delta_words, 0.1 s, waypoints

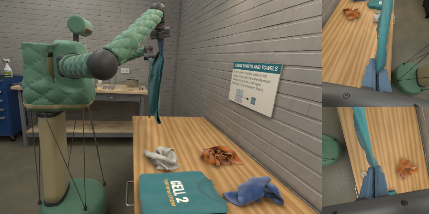R 0 -49 1200, 15 93 34, 97 -21 14, 2. L -91 54 1835, 17 64 -75, -98 11 -14, 2. Base. Camera 1387, 2 24 97, 100 -7 0

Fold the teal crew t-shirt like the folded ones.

R left 22 up 1 near 3 tipnear 1 open 1 L left 22 up 1 near 3 tipaway 0 close 2 B500500500
